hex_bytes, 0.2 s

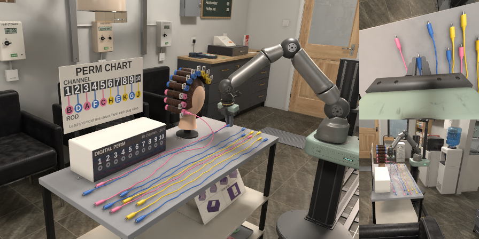R 295 584 1682, 18 97 17, 70 0 -72, 12. Base. Camera 1429, 1 32 95, 100 -4 0

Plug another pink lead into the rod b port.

83B7DB88383D817746FF9800800800
